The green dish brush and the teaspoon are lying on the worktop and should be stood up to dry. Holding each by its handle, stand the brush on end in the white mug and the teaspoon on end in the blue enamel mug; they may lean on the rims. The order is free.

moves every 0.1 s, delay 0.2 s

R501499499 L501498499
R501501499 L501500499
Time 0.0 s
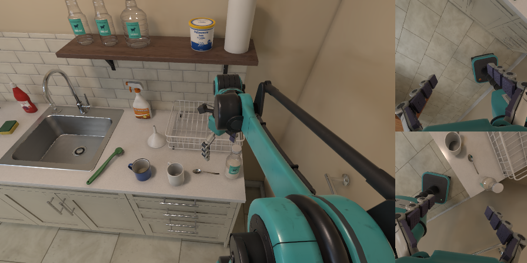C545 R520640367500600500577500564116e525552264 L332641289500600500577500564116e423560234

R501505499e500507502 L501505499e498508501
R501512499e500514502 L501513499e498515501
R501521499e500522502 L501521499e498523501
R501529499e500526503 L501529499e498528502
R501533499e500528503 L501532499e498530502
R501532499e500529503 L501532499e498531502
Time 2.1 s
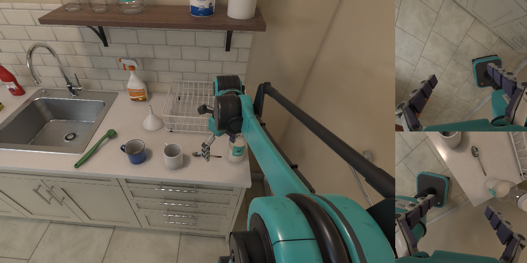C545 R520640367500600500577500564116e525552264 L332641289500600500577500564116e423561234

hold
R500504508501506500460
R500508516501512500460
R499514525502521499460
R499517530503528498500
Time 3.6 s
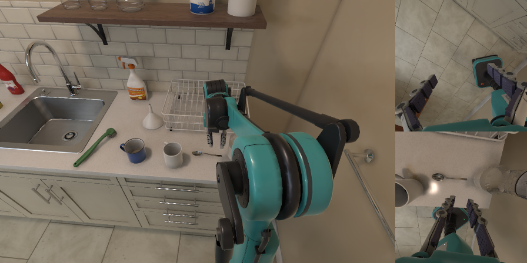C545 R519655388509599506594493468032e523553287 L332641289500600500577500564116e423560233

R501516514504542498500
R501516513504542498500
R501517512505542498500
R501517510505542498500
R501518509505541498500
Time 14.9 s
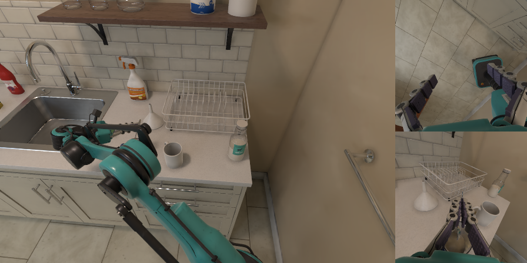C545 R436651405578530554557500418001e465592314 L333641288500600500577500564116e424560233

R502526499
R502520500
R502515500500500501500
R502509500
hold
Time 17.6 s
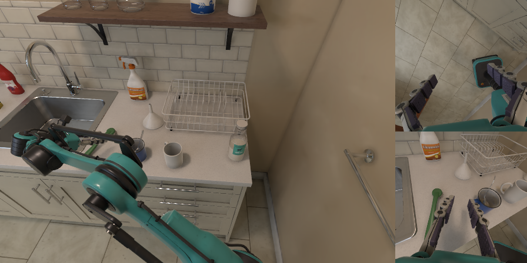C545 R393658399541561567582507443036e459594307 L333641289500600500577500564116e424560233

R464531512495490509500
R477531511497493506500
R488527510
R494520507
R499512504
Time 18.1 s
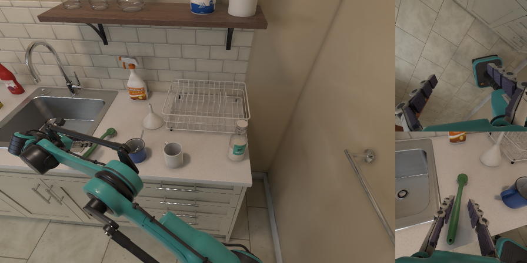C545 R379670403525569567588513454036e455604309 L333641288500600500577500564116e424560233

hold
hold
hold
hold
R500505500
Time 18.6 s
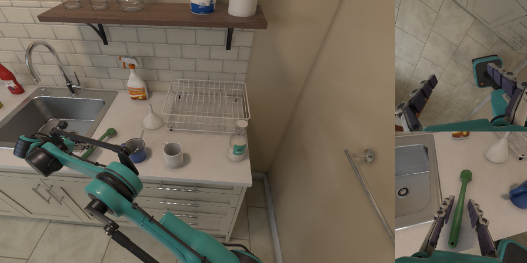C545 R378673404524570568588514454036e454606310 L333641288500600500577500564116e424560233

R499512499
R498519498500501500500
R498521498
R499521498
R500519499
R501513499
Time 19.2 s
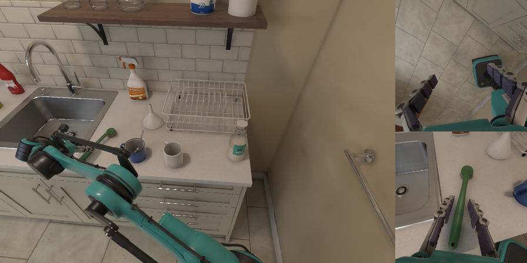C545 R377679404525570567588513454036e452610311 L333641289500600500577500564116e424560233

hold
hold
R502500500
hold
hold
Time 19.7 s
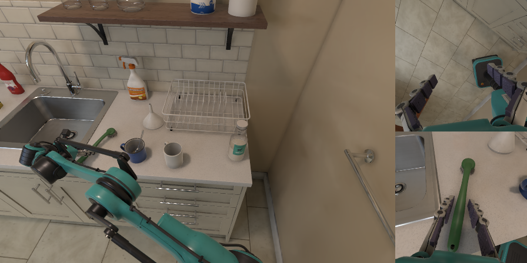C545 R377683404525570567588513454036e452612311 L333641288500600500577500564116e424560233

R501498500500500500464
hold
hold
hold
hold
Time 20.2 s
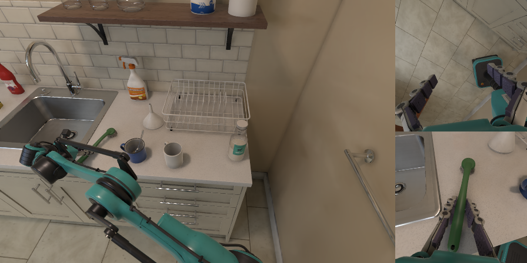C545 R377684404525570567588513454022e452612311 L333641288500600500577500564116e424560233

hold
R502496500
R503486499
R504472499
R509455496
R514440493499501502500
R521429491497504506500
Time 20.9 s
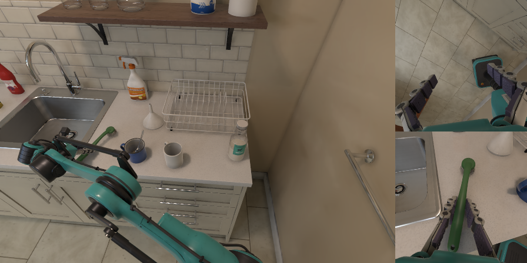C545 R378678403525570567588513454022e453608310 L333641288500600500577500564116e424560233

R528423489494507511500
R535421488491510516500
R543423486489512521500
R550427485488515524500
R557431485487516527500
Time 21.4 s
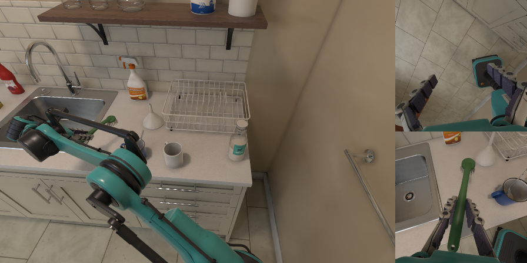C545 R386653400521577561582520447022e462590307 L333641288500600500577500564116e424560233

R563437486485518529500
R568443487484518530500
R573450488483519531500
R577455488483519532500
R580462490483519532500
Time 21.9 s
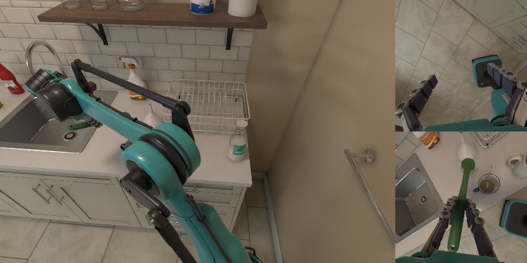C545 R410627394499591540555534424022e492563298 L333641288500600500577500564116e423560233

R583468491483519532500
R585476492483519532500
R586482493483520532500
R585490493484520532500
R582496494484519531500
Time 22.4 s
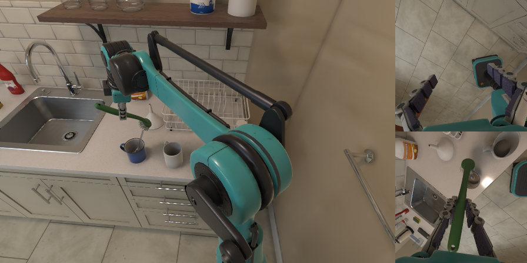C545 R440616391467591524519531407022e517553284 L333641289500600500577500564116e423560233

R575503495485517529500
R567507496486516526500
R555511498488513522500
R545514499490511518500
R533515500492509514500
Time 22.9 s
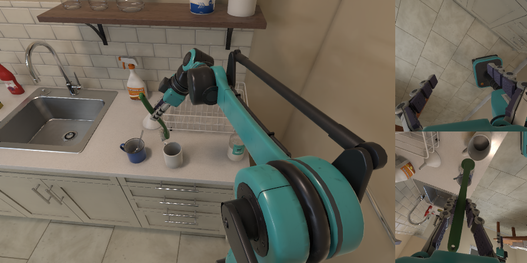C545 R466616389440578518490515402022e524551274 L332641289500600500577500564116e423560234

R523514501494507511500
R514509501496505507500
hold
hold
hold
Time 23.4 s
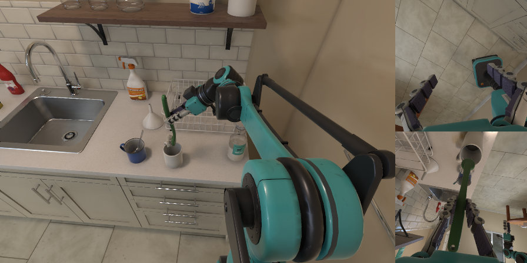C545 R477622390429568518477503403022e524551275 L332641289500600500577500564116e423560233

R501499499
hold
R501500499
R502505498
R503511498499500500500
R504517497
R503520498
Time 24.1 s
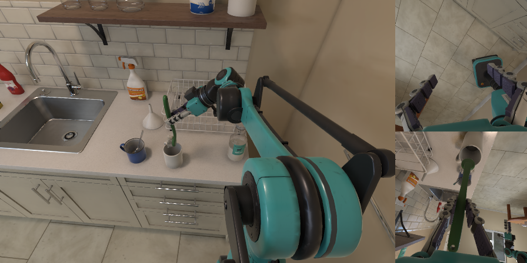C545 R477623390429568518477503403022e524552276 L332641289500600500577500564116e423560233

R503523498499500501500
R503525498500500502500
R506527498500500504500
R508529497501500506500
R510530497501500507500
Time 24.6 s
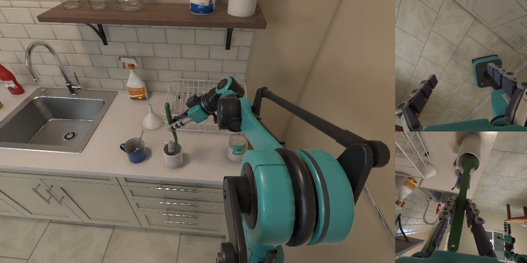C545 R478632389428567518477501403022e525552280 L332641289500600500577500564116e423560233

R511530497502500508500
R511527498501500508500
R510525498501500507500
R508521498501500506500
R506518498501500504500
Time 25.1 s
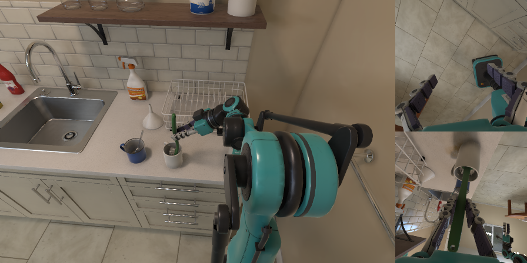C545 R482643389422559519477501403022e526553289 L332641289500600500577500564116e423560233

R504513498501500503500
R503510498
R502506498500500501500
hold
hold
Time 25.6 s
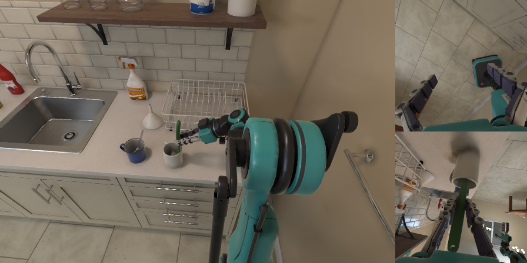C545 R484650388419555520477501403022e527555295 L332641289500600500577500564116e423560233

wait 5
R500498499
hold
hold
R500498498500500500524
hold
hold
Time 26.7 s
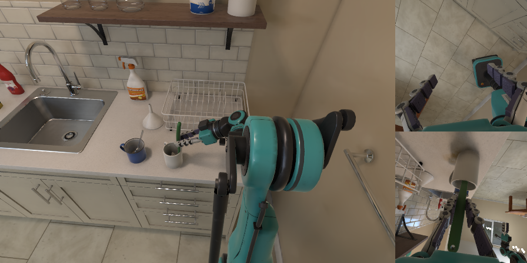C545 R484651388419555520477500403022e527555295 L332641289500600500577500564116e423560233

R501499499
hold
hold
R504494498
R511487497
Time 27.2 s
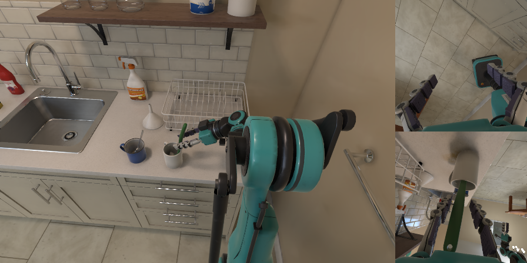C545 R484651388419555520477500403046e527555295 L332641289500600500577500564116e423560233

R520476494
R530465492
R537455490
R542446489
R542440489
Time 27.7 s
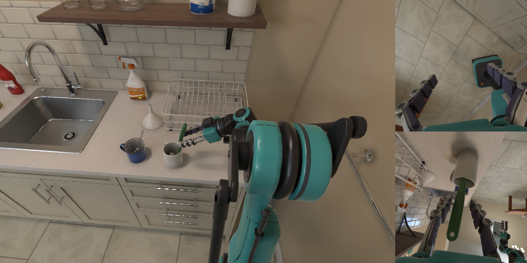C545 R490644387419555520476500403046e528553288 L332641289500600500577500564116e423560233

R540437489
R535439490
R531443491
R526449493
R522456494
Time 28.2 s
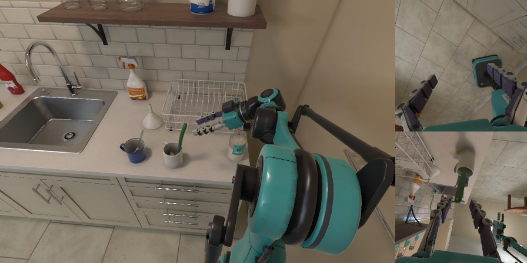C545 R504623383419556520476500403046e526552275 L332641289500600500577500564116e423561234

R518464495
R515470496
R511478497
R507485497
hold
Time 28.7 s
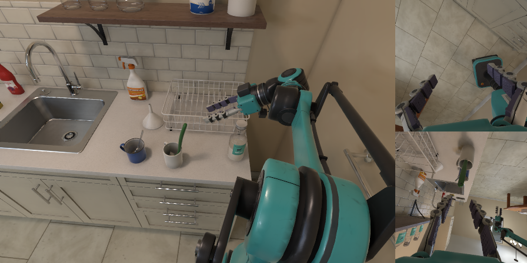C545 R512608381419555520476500403046e525551272 L332641289500600500577500564116e422561234

hold
hold
hold
hold
hold
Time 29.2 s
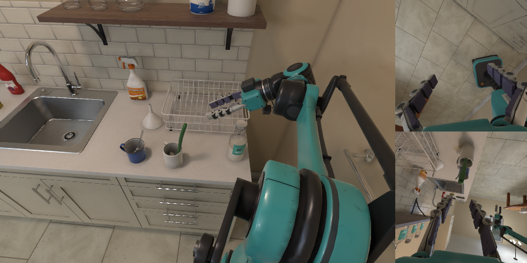C545 R513605381419555520477500403046e525551271 L332641289500600500577500564116e423561234

hold
hold
hold
hold
hold
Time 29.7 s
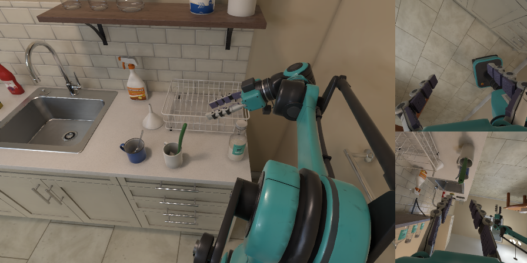C545 R513605381419555520477500403046e525551271 L332641289500600500577500564116e423561234

hold
hold
hold
hold
hold
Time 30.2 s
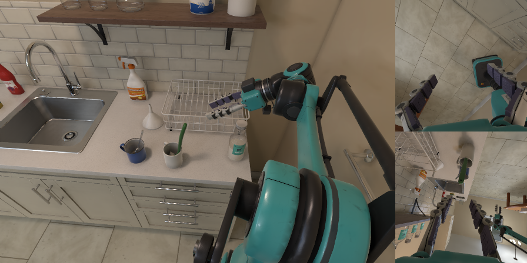C545 R513605381419555520477500403046e525551271 L332641289500600500577500564116e423561234

done
